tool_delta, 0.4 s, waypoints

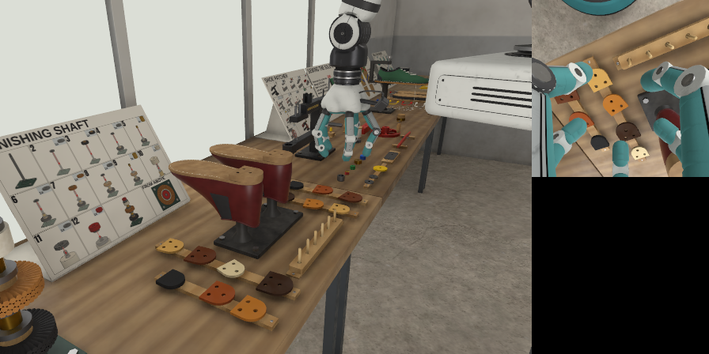R 176 264 835, 1 100 0, -95 0 30, 77, tips 0 -53 147, 42 -14 147, 25 35 147, -25 35 147, -42 -14 147. Camera 464, 0 37 93, 100 1 0

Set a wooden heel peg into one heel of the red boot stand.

R522505579499500511466t500517499i483506499m489485499r511485499l517506499
